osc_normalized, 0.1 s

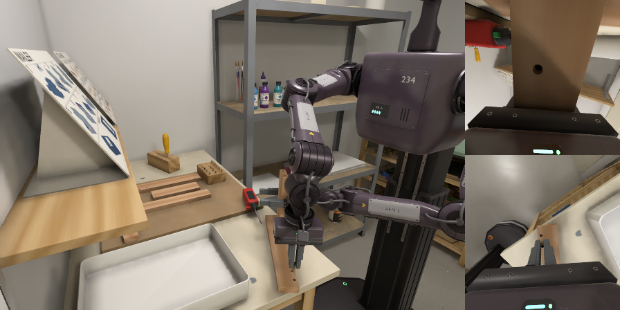R 520 79 77, 0 0 -100, 87 -50 0, 6. L 464 -160 130, 87 -50 1, 50 87 -1, 59. Base. Camera 894 485 574, -41 -84 -36, -90 44 -1

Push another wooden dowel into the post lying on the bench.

[0.002, -0.007, -0.003, 0.000, 0.000, 0.000, 1.00, 0.000, 0.000, 0.000, 0.000, 0.000, 0.000, 0.10, 0.000, 0.000, 0.000]
